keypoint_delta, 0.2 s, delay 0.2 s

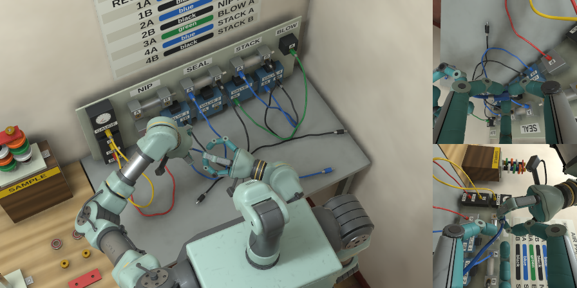R -46 1499 856, -94 -1 34, 16 -90 41, 29, tips 0 -23 133, 20 11 132, -19 11 133. L -105 1515 882, 18 91 36, -98 19 1, 14, tips 0 15 130, 12 -5 130, -15 -6 130. Base. Camera 1761, -1 86 51, 100 1 0

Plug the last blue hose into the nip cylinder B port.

R459503519500505498501498503t500500500i500500500m500500500 L500500500513497500487502500t500498499i494496498m512506490 B500500500
